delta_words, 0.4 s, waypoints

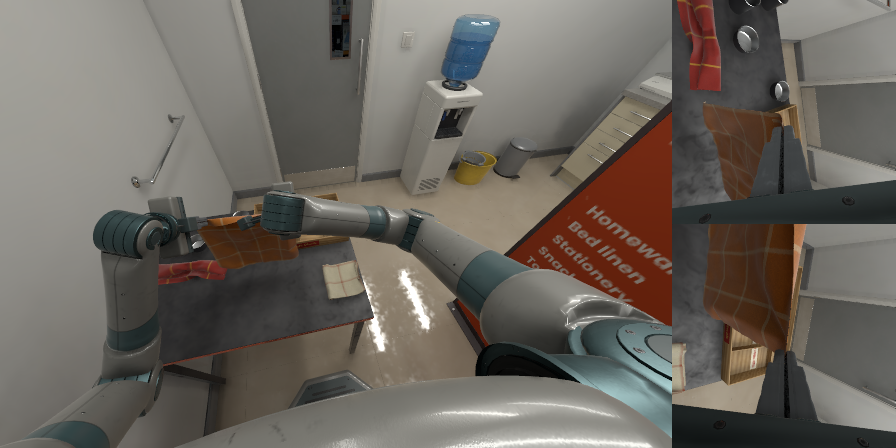R -134 484 456, -14 70 69, -14 -71 69, 2. L -381 486 408, -13 71 69, -15 -71 69, 2. Base. Head -12 50. Camera 1633, 0 77 64, 100 0 0

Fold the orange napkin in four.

R down 4 away 4 tipaway 0 close 2 L down 4 away 4 tipaway 0 close 2 B500500499
